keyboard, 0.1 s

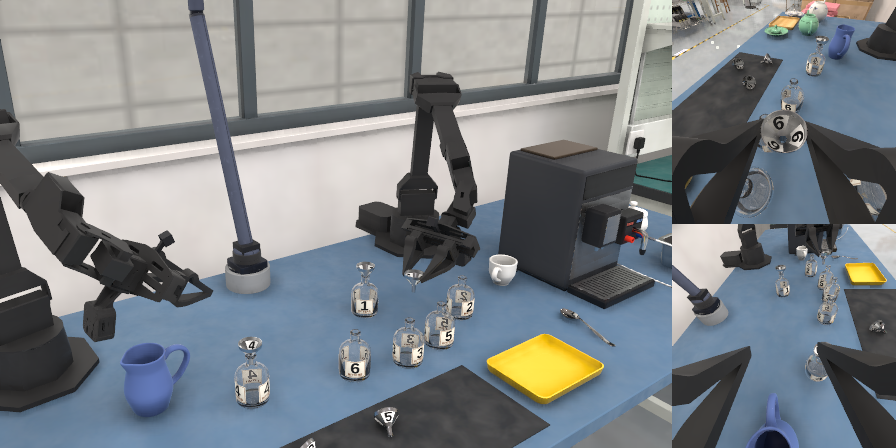R -215 429 820, 57 59 57, 69 4 -72, 60. L 149 487 981, -54 56 -63, -75 2 66, 37. Camera 631, 0 37 93, 100 -1 0

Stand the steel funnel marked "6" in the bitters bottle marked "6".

L> a17 r1 s16 x10
